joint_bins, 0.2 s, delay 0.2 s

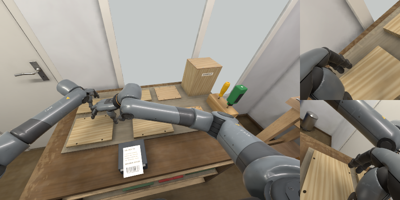R joints 54 30 -58 111 54 -52 12, 496 160 140, 7 24 -97, 30 92 26, 96, tips 17 -10 123, 29 103 124, 6 104 125, -18 103 121. L joints 41 54 -42 89 46 -58 36, 701 281 72, 2 -2 -100, -100 5 -2, 95, tips 17 9 123, 29 -101 125, 6 -104 124, -18 -103 121. Torso joints 634. Base. Head -8 43. Camera 134 -13 574, 72 -10 -68, -14 -99 0

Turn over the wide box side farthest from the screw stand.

123 125 123 126 119 131 130 217 128 136 129 128 125 128 128 128 128 128 127 128 102 156 144 151 175 152 76 208 128 125 128 128 129 129 128 128 128 128 129 128 128 128 128 128 128 128
